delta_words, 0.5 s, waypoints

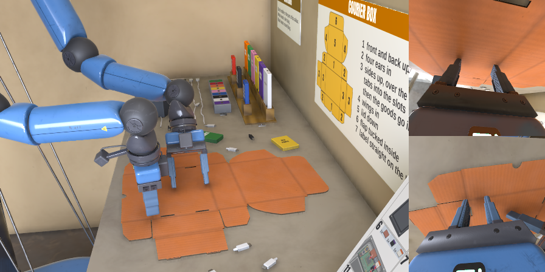R -151 526 853, -2 99 15, -23 -15 96, 35. L -69 537 963, 7 84 -53, 99 0 13, 69. Base. Camera 557, -2 40 92, 100 6 0

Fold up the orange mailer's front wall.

R left 26 down 3 away 21 tipnear 4 ccw 35 tipright 4 open 15 L left 5 down 15 near 1 tipaway 1 open 1 B500500500
